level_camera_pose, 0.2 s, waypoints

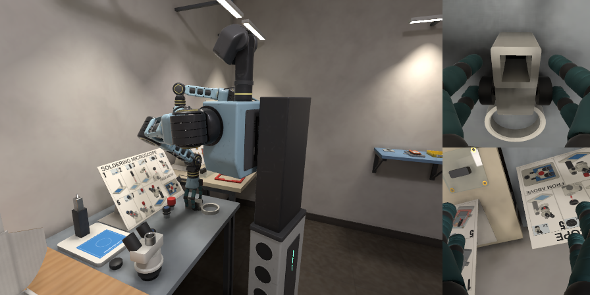R -222 182 1220, 0 100 0, -63 0 -78, 112, tips 19 -66 131, 19 66 131, -19 66 131, -19 -66 131. L -136 522 1044, 0 100 0, 27 0 96, 63, tips 19 39 131, 19 -40 131, -19 -47 131, -19 45 131. Base. Camera 559, 0 22 97, 100 -1 0
R445546555500600500437500422112t500500500i500500500m500500500r500500500 L466630511500600500527500596063t500500500i500500500m500500500r500500500 B500500500

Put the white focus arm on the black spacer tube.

L466630511500600500527500596054t500495500i500505500m500499500r500501500
